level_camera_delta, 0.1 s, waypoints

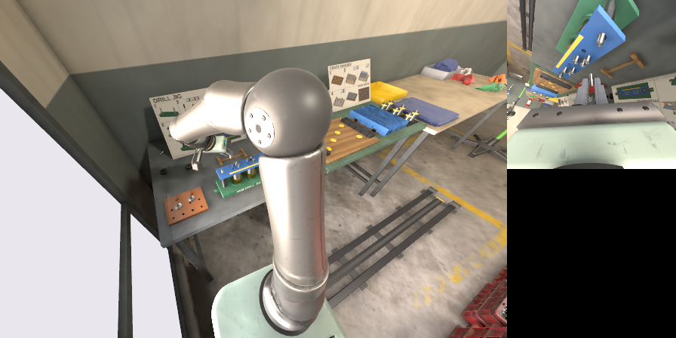R -99 439 511, 42 78 46, -90 29 33, 10. Base. Head -22 46. Camera 600, 0 72 69, 100 0 0

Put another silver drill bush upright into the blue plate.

R554490493546513506490 B500500500 E500500
